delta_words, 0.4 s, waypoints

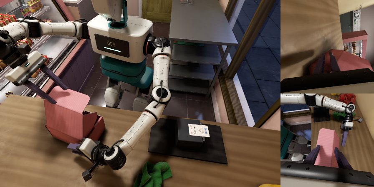R -321 492 456, 51 86 -8, -37 14 -92, 62. L -282 693 323, -79 50 36, -47 -87 18, 20. Base. Camera 767, 1 73 69, 100 -1 0

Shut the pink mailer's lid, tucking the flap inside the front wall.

R right 3 down 5 near 4 tipaway 0 L left 13 down 10 away 11 tipaway 0 B500500500
